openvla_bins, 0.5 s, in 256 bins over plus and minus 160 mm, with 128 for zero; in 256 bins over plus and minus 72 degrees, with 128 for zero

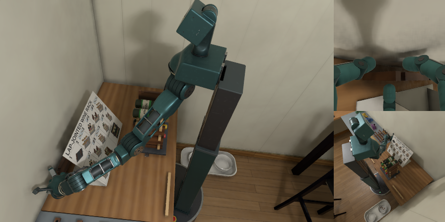R -531 309 965, -62 -14 77, 49 -84 24, 43, tips 0 -30 152, 26 15 152, -25 15 152. Base. Camera 1026, 10 -70 -71

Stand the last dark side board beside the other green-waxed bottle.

127 127 138 128 128 128 74 128 128 128 128 128 128 128 128 128 128 128 128
